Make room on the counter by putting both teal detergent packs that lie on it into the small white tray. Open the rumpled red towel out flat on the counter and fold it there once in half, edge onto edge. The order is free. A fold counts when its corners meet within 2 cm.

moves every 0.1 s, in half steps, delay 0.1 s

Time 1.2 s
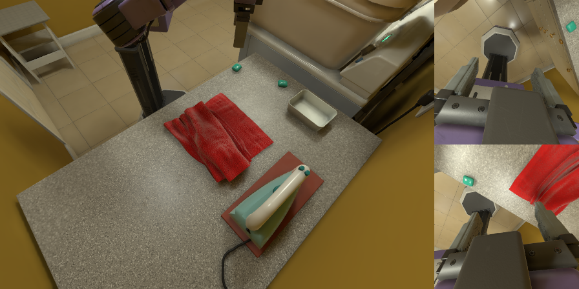C560 R521587390500600500495500400094e448569370 L514571489500600500495500400094e494535569

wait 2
R504502498496494499500
R513506492490486497500
R524510488482474497500
R534512483475464497500e510474510
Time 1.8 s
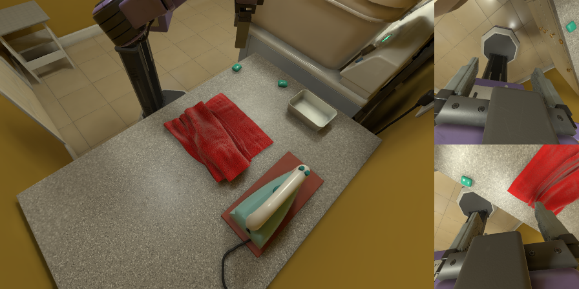C560 R522587389501600497499497400094e448569370 L514571489500600500495500400094e494535569

R545514478467452498500e512464514
R556514474460440498500e514458518
R565514471453428501500e518458520
R577514469449418503500e519452526
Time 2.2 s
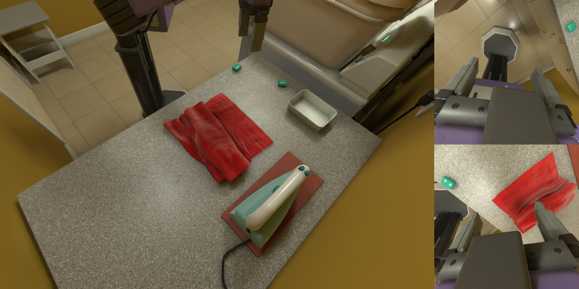C560 R530590385505597478528477407094e451563372 L514572489500600500495500400094e494535569

R585512470444410506500e521448530
R595510475439402510500e521444535
R597510481434396517500e524442539
R600512488432390523500e523442544
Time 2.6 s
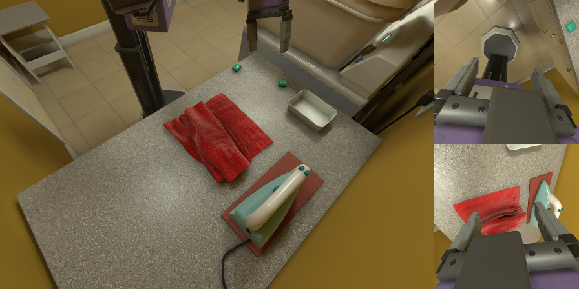C560 R545592380520586453571454446094e454555377 L514571489500600500495500400094e494535569

R598512497430388529500e521440550
R596514503428386532500e520442554
R591516511427386536500e520442558
R580520516428388539500e518444560
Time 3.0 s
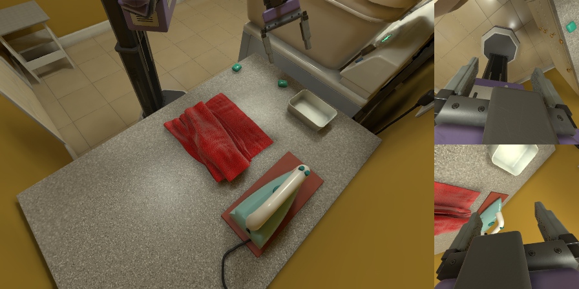C560 R561594379542569441590462521094e459544386 L514572489500600500495500400094e494535569

R569522520428392542500e516448563
R555524523431396541500e515452565
R542526523434400541500e511456567
R528526523435406539500e509458566
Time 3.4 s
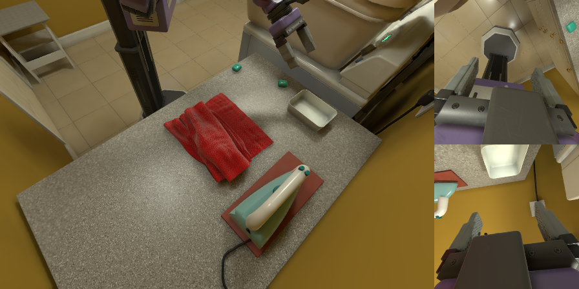C560 R573598382563558448561505579094e462535396 L514572489500600500495500400094e494535569

R518524520439412537500e508464565
R506520519444418534500e507468562
R497518515451426531500e505474558
R491514513456434527500e504478552
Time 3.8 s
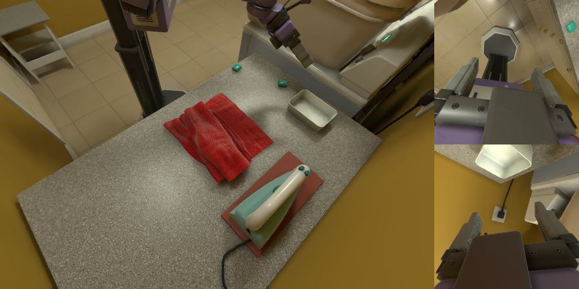C560 R576602386574557464509545589094e464528408 L514572489500600500495500400094e494535569

R487512511462444525500e503482547
R486508509468452521500e504486542
R487506508474460516500e503488537
R488504506480470510500
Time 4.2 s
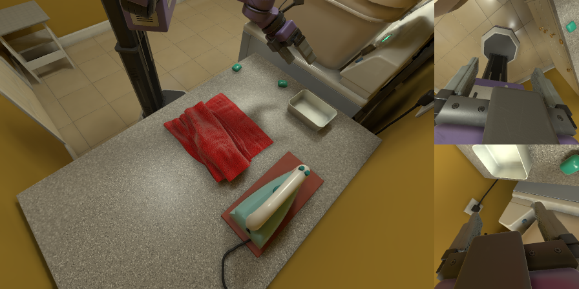C560 R574604387575561475474562574094e464525416 L514572489500600500495500400094e494535569

R490502503487478508500
R494502501494488505500
R497500500
hold
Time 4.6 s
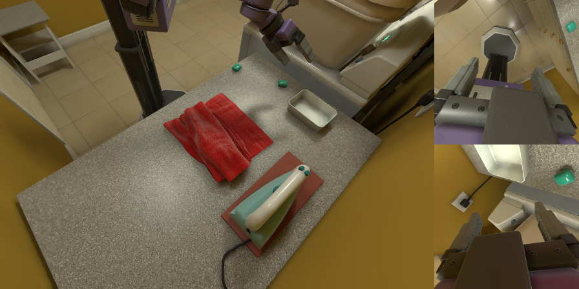C560 R573605388575563480462566564094e464524419 L514571489500600500495500400094e494535569

hold
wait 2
R502500501497496500500
R509502504489486505500
R521504512477466511500
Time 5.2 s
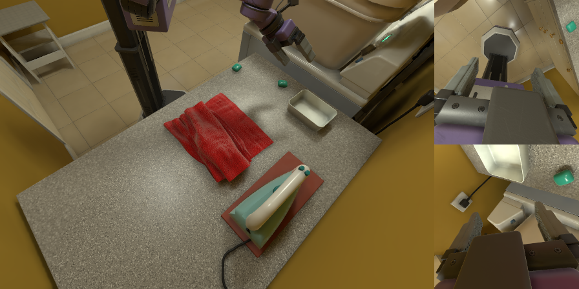C560 R573605388575563480461566564094e464524420 L514571489500600500495500400094e494535569

R532508521463444518500e541510522
R539516531448420524500e553518526
R538528540438400532500e564524531
R531540547430384539500e571532534
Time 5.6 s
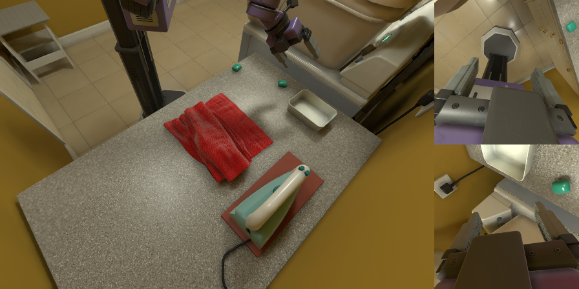C560 R577606391574567489441572537094e470525423 L514571489500600500495500400094e494535569

R515552548427374546500e575540537
R497560545427368551500e575546539
R480562538431366554500e572550540
R469556527440372556500e565550540
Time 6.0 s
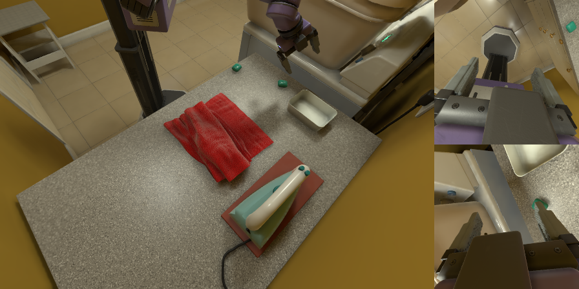C560 R581614399555583505426552457094e483532429 L514572489500600500495500400094e494535569

R463548518451386554500e557550534
R463536510461404548500e545544530
R469526505472428539500e535536523
R479514502482452529500
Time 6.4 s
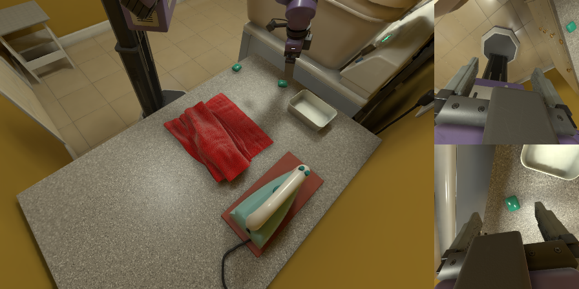C560 R575623403522598504468511406094e493540435 L514572489500600500495500400094e494535569

R487506501491476516500
hold
hold
hold
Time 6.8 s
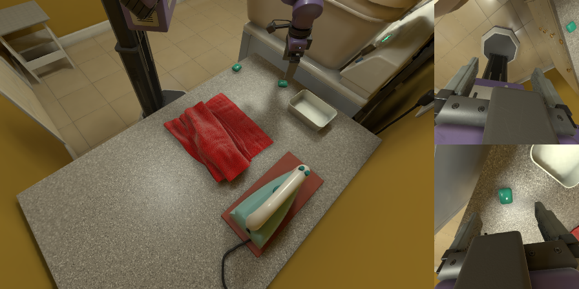C560 R573625403509600499489500401094e496543437 L514572489500600500495500400094e494535569

R503530500500502500462
R508562499500504500500
R513590499500506500500
R516594499500508500500
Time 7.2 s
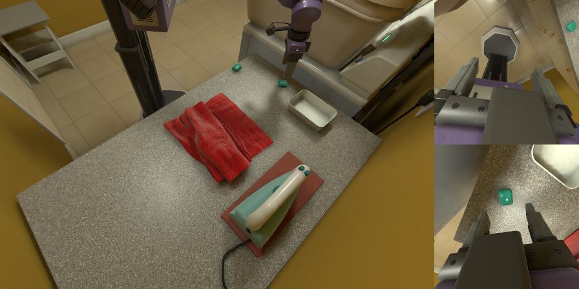C560 R573629403509600499488500401056e497545437 L514571490500600500495500400094e494535569

R513584499
R507566500498504499500
R504538501500502497500
hold
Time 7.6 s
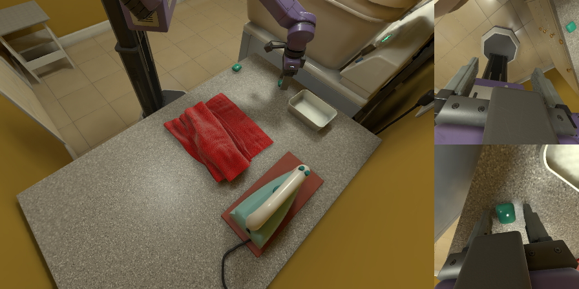C560 R575644403508600499484500401056e502552436 L515572489500600500495500400094e494535569

hold
hold
hold
R500502500500500500497
hold
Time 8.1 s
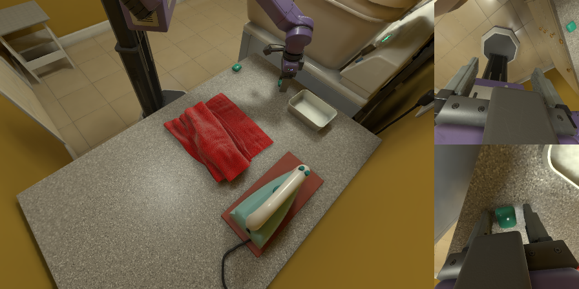C560 R575646403509600498484500401056e503553435 L514571489500600500495500400094e494535569

hold
R500502500500500500497
hold
R500502500500500500497
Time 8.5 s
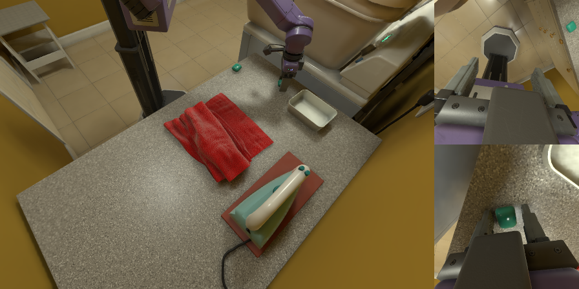C560 R575646403509600498484500401051e503553435 L514571490500600500495500400094e494535569

hold
R500502500500500500497
hold
R500502500500500500497
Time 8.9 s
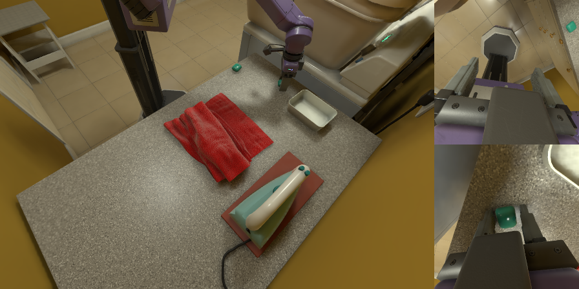C560 R575646403509600498484500401045e503553436 L514571490500600500495500400094e494535569

hold
R500502500500500500497
hold
R500502500500500500497
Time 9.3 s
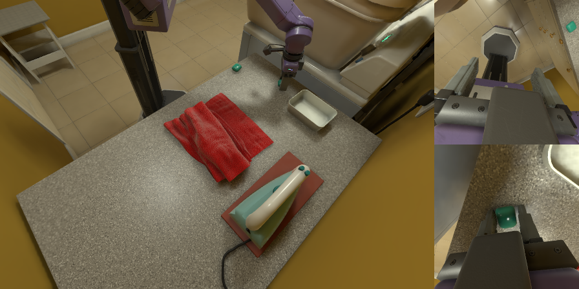C560 R575646403509600498484500401039e503553436 L514571490500600500495500400094e494535569

hold
R500502500500500500497
hold
R500502500500500500497
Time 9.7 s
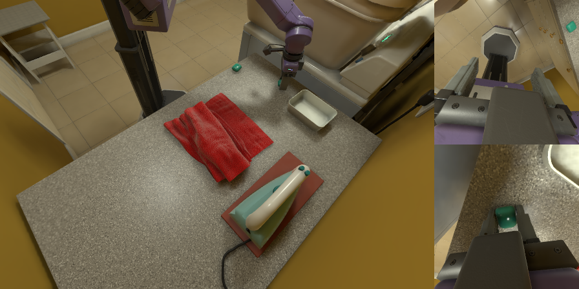C560 R575646403509600498484500401034e503553436 L514571490500600500495500400094e494535569

hold
R500502500500500500497
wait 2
R500486500498504499500
R501460498498512496500
R505428494494520491500e480466528
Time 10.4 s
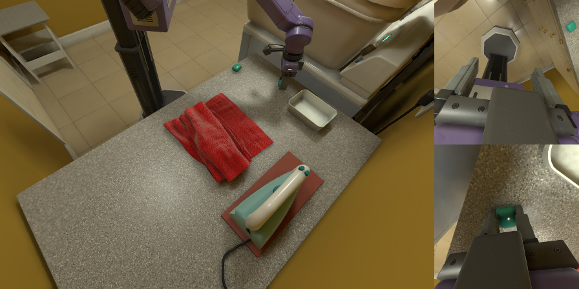C560 R575646403509600498483500401031e502553436 L514571489500600500495500400094e494535569

R508406486492528487500e475462531
R513410475490532483500
R518434464491536481500
R525464451490538480500
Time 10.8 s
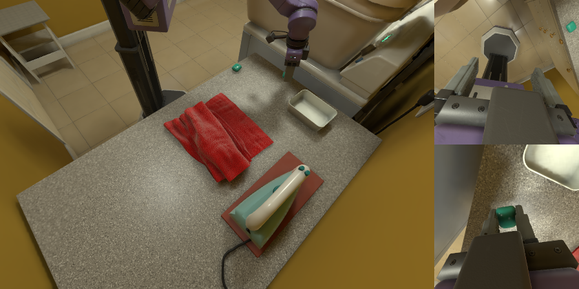C560 R577632401516598493469498405031e499547440 L514571490500600500495500400094e494535569

R529486442488538482500
R531496436488536482500
R532500435488536482500
R531498433490536480500
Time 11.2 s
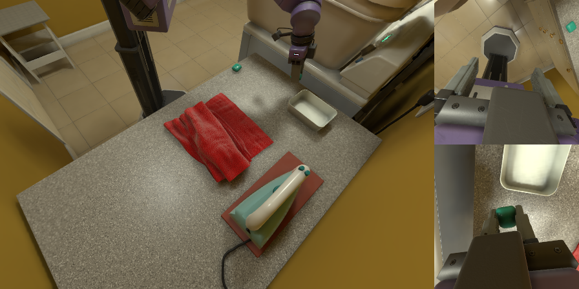C560 R581628392523596482449497414031e499548441 L514572489500600500495500400094e494535569

R530500435491536481500
R523500448492528484500
R515500469494516491500
hold
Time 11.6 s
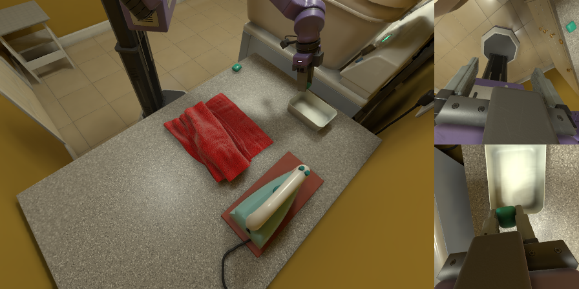C560 R586627381529592472432499427031e503553439 L514571489500600500495500400094e494535569

hold
hold
hold
R514502471498504499500
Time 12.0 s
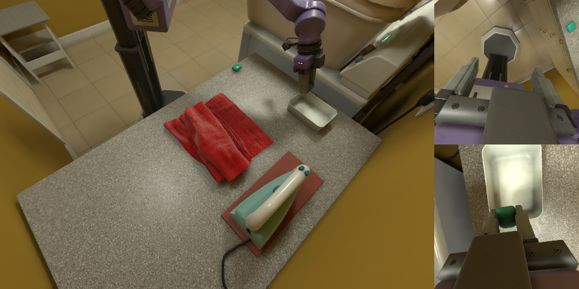C560 R587627379529591470430499429031e503554440 L514571490500600500495500400094e494535569

R529504442498508496500
R545518414497512493500
R551534409496512492500
R541558426
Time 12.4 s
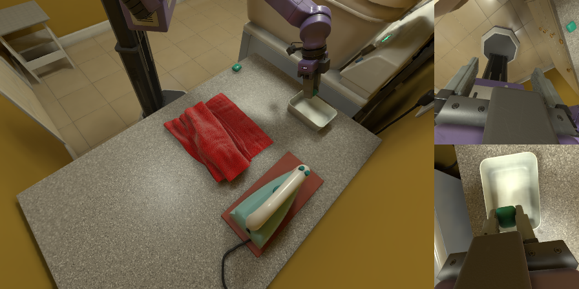C560 R591628372530590468427499432031e506559433 L514571490500600500495500400094e494535569

R528570454
R515568479
R509554491
R504532495
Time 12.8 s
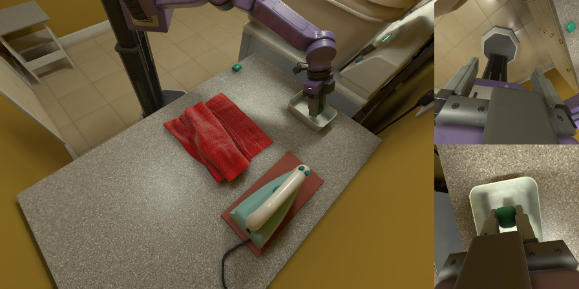C560 R597639362530589465425500434031e509574422 L515572489500600500495500400094e494535569

hold
hold
hold
hold
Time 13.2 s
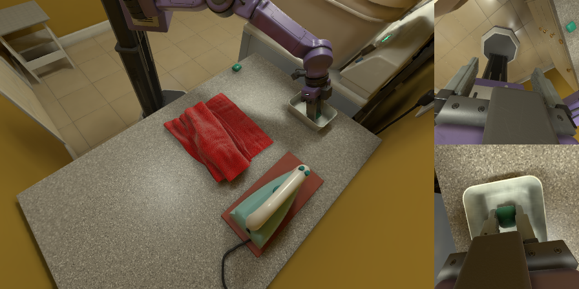C560 R597643361531589465425500434031e509577421 L514572489500600500495500400094e494535569

hold
hold
R500500500500500500511
hold
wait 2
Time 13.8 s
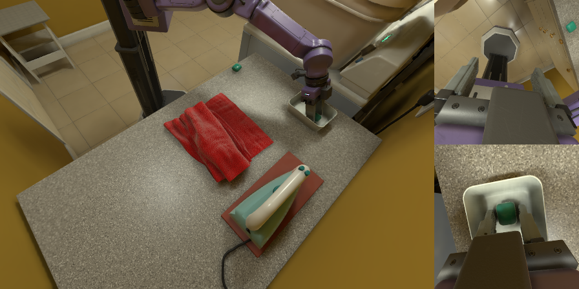C560 R597643361531589465425500434042e509577421 L514572489500600500495500400094e494535569

R498484503
R495460506
R484432518
R468418534503498502500e484414550
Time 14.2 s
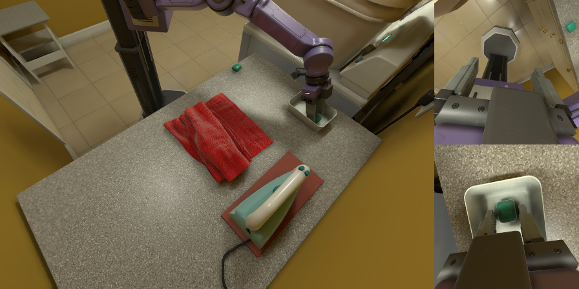C560 R597641361531589465425500434042e509575422 L515572489500600500495500400094e494535569

R444428554505496506500e477400570
R424458571507494510500
R409488582509492511500
R403506588512492514500
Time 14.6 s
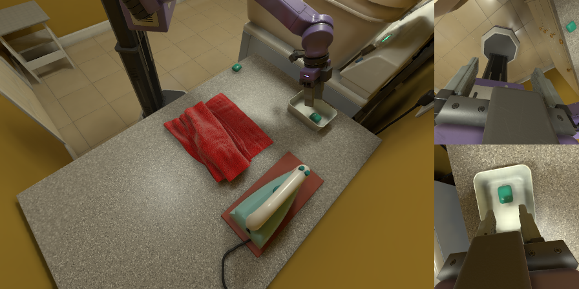C560 R590629369529590468426500433042e506560432 L514572489500600500495500400094e494535569

R401510589512490514500
R401510589512490514500
R402510592512490514500
R402510592512492514500e442440540
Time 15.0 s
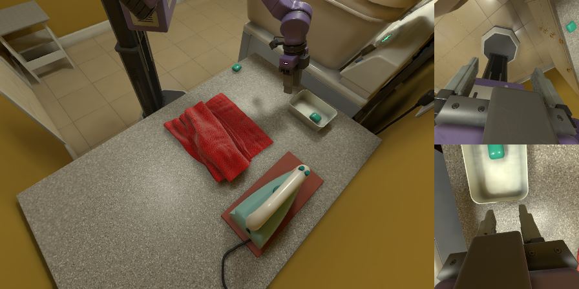C560 R573630384525594475430499428042e497546444 L514572489500600500495500400094e494535569

R402510592511492515500e438438522
R401510589511492515500
R401510589512490514500e433446511
R401510589514490515500e433454511
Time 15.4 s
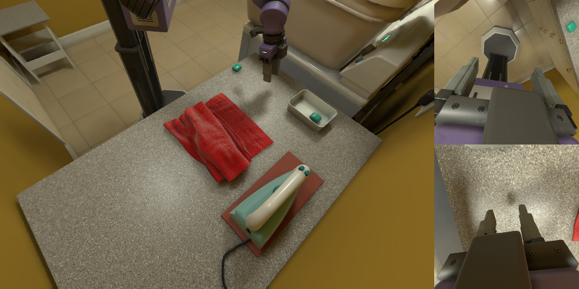C560 R556631399519597482434499425042e487535450 L514571490500600500495500400094e494535569

R403510590512490514500
R404510589512492514500e434464509
R413508580511492513500e439466503
R425506569512492511500
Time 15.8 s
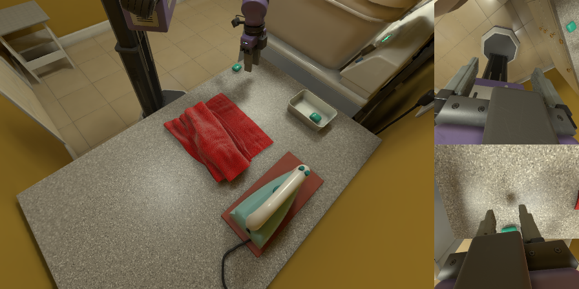C560 R540633414513599489438499421042e475528453 L514572489500600500495500400094e494535569

R448504549509494509500
R470504528 L500500500
hold
hold
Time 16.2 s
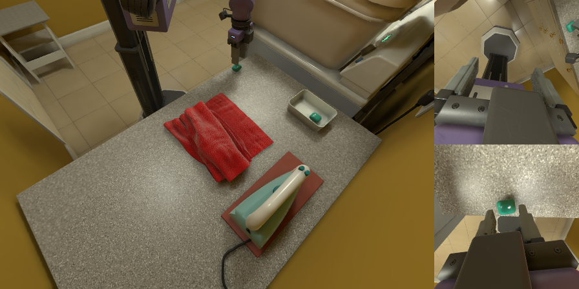C560 R529634424508600494441500419042e467524453 L514571489500600500495500400094e494535569

hold
hold
R500526500500502500521
R502552501500504500500
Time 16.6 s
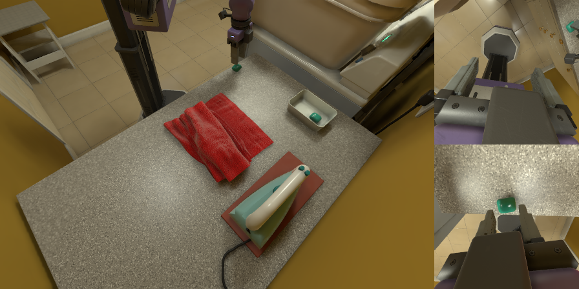C560 R529634424508600495441500419042e467524453 L514572490500600500495500400094e494535569

R502566501500506500500
R503558500
R501536498
hold
